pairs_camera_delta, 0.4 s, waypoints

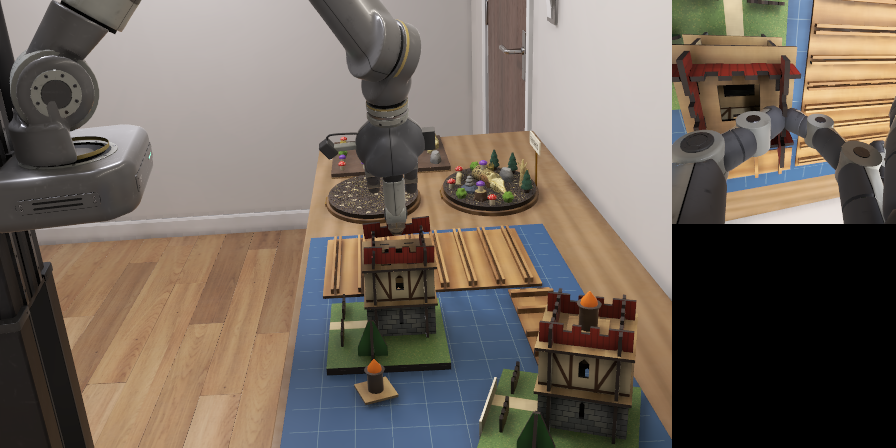R 93 -9 1184, 11 81 58, 1 -59 81, 0, tips 0 -11 175, 30 102 174, 0 8 177, -30 95 176. Base. Camera 624, -8 -93 -37

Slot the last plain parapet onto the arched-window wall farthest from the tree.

position x=+1 y=+13 z=+7 rotation rx=-7.2 ry=+0.5 rz=+0.3 thumb thumb_x=+0 thumb_y=+19 thumb_z=-10 index index_x=+0 index_y=+7 index_z=-5 middle middle_x=+0 middle_y=-30 middle_z=-18 ring ring_x=+0 ring_y=+0 ring_z=+0 | base forward=+0 left=+0 turn_left=+0.1
